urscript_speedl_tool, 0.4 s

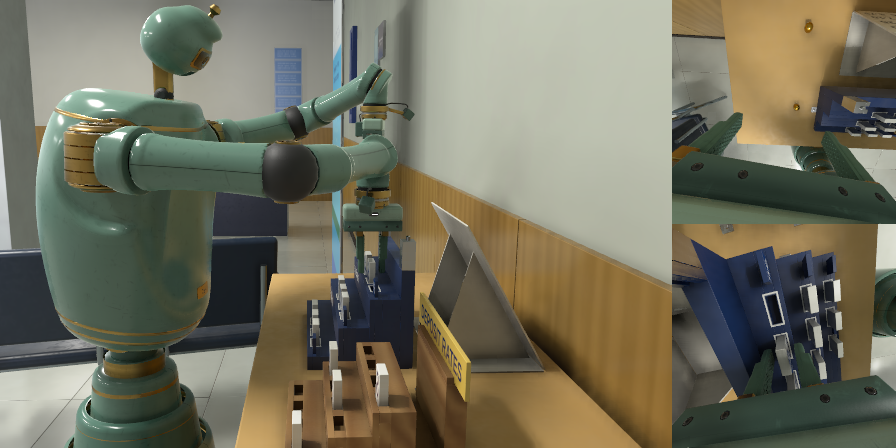R 71 282 1146, 0 100 0, -100 0 -5, 29. L 94 119 1504, 0 100 0, -13 0 -99, 110. Base. Camera 441, 0 17 99, 100 -1 0

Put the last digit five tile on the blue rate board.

speedl(in_tool([0.002, 0.002, -0.042, 0.00, 0.00, 0.00]), a=5) # right
rq_move(186) # right
speedl(in_tool([0.000, 0.000, 0.000, 0.00, 0.00, 0.00]), a=5) # left
rq_move(0) # left
set_base([0.000, 0.000, 0.000])
